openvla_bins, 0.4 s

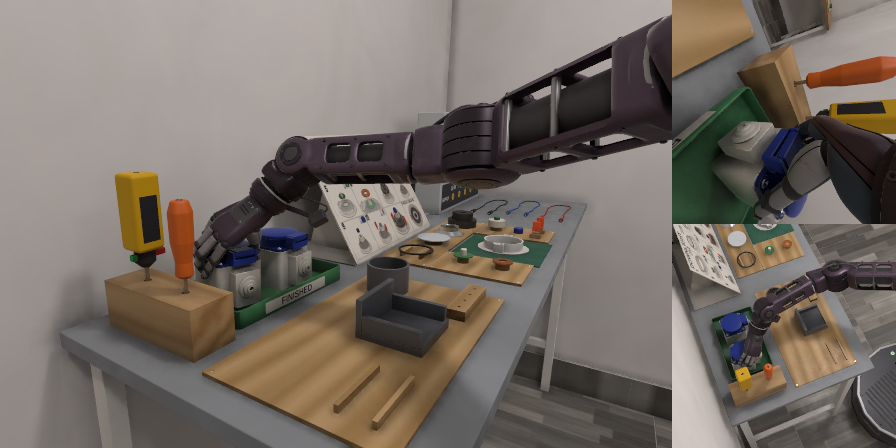R -172 62 686, -33 70 64, -73 25 -64, 78, tips 12 -8 104, 17 84 106, 4 81 106, -11 79 103, -23 77 91. Base. Camera 283, 0 -97 -23

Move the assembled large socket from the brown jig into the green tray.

128 130 129 128 128 128 200 127 119 130 128 131 128 128 131 129 128 128 128 128 128 128 128 128 128
